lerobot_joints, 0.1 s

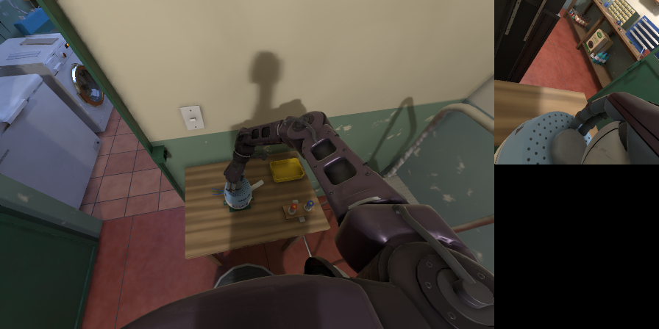R joints 75 15 -126 53 -34 62 60, 461 -53 161, 0 0 -100, -69 72 0, 48, tips 12 9 104, 20 69 105, 5 70 105, -8 34 54, -18 33 47. Torso joints 927. Base. Head -13 56. Camera 122 -15 797, 55 -13 -82, -22 -98 0
{"j1.pos": 75.1, "j2.pos": 14.9, "j3.pos": -126.0, "j4.pos": 53.4, "j5.pos": -34.2, "j6.pos": 61.9, "j7.pos": 59.7, "grip.pos": 59, "thumb_x.pos": 12.2, "thumb_y.pos": 9.2, "thumb_z.pos": 104.2, "index_x.pos": 19.7, "index_y.pos": 69.3, "index_z.pos": 105.3, "middle_x.pos": 5.3, "middle_y.pos": 69.7, "middle_z.pos": 104.9, "ring_x.pos": -8.4, "ring_y.pos": 34.3, "ring_z.pos": 53.7, "little_x.pos": -18.0, "little_y.pos": 33.0, "little_z.pos": 46.9, "t1.pos": 927.0, "forward.pos": 0.0, "left.pos": 0.0, "turn_left.pos": 0.0, "pan.pos": -12.8, "tilt.pos": 55.5}

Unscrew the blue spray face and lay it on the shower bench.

{"j1.pos": 78.3, "j2.pos": 24.6, "j3.pos": -128.1, "j4.pos": 71.9, "j5.pos": -31.0, "j6.pos": 35.0, "j7.pos": 82.8, "grip.pos": 59, "thumb_x.pos": 12.5, "thumb_y.pos": 9.3, "thumb_z.pos": 104.2, "index_x.pos": 19.7, "index_y.pos": 70.1, "index_z.pos": 105.3, "middle_x.pos": 5.3, "middle_y.pos": 69.6, "middle_z.pos": 104.7, "ring_x.pos": -8.4, "ring_y.pos": 34.0, "ring_z.pos": 55.3, "little_x.pos": -17.3, "little_y.pos": 32.9, "little_z.pos": 47.3, "t1.pos": 927.0, "forward.pos": -0.1, "left.pos": -0.1, "turn_left.pos": 0.0, "pan.pos": -12.7, "tilt.pos": 55.4}
